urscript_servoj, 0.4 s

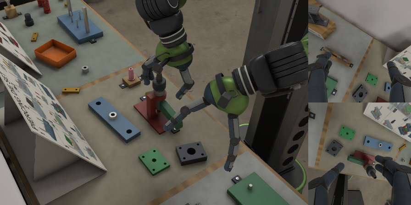R joints -36 41 61 28 -101 96, 577 168 217, 13 -17 -98, 57 -79 22, 72, tips 0 -45 146, 12 44 147, -12 44 147. L joints 27 5 110 48 -73 87, 613 396 249, 61 19 -77, 51 -84 20, 126, tips 0 75 145, 12 -74 147, -12 -74 147. Torso joints 830. Base. Camera 906 789 823, -31 -65 -69, -90 44 0
servoj([-0.6212, 0.7232, 1.0695, 0.4951, -1.7587, 1.6706]) # right
rq_move(109) # right
set_thumb([0.000, -0.045, 0.146]) # right
set_index([0.012, 0.044, 0.147]) # right
set_middle([-0.012, 0.044, 0.147]) # right
servoj([0.4708, 0.0920, 1.9133, 0.8319, -1.2743, 1.5177]) # left
rq_move(0) # left
set_thumb([0.000, 0.075, 0.145]) # left
set_index([0.012, -0.074, 0.147]) # left
set_middle([-0.012, -0.074, 0.147]) # left
set_torso([0.830])
set_base([0.000, 0.000, 0.0000])

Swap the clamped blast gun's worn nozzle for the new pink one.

servoj([-0.6233, 0.7361, 1.0407, 0.4971, -1.7478, 1.6678]) # right
servoj([0.4767, 0.0977, 1.9009, 0.8378, -1.2744, 1.5106]) # left
set_base([-0.007, -0.103, 0.0874])
